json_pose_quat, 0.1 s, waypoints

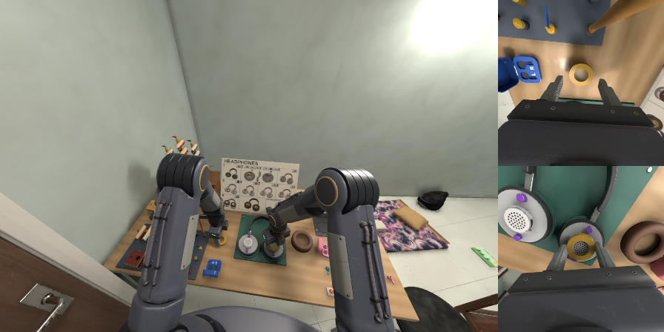R 432 -58 57, 0 0 -100, 49 -87 0, 54. L 447 197 52, 0 -1 -100, 100 -1 0, 69. Base. Camera 59 11 809, 77 9 -63, 12 -99 0
{"right": {"position": [0.432, -0.058, 0.057], "rotation": [0.001, 0.968, 0.253, 0.001], "gripper": 0.054}, "left": {"position": [0.447, 0.197, 0.052], "rotation": [0.001, 0.710, 0.704, -0.003], "gripper": 0.069}, "base": [0.000, 0.000, 0.000]}

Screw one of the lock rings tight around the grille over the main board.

{"right": {"position": [0.432, -0.058, 0.056], "rotation": [0.001, 0.997, -0.082, 0.000], "gripper": 0.050}}
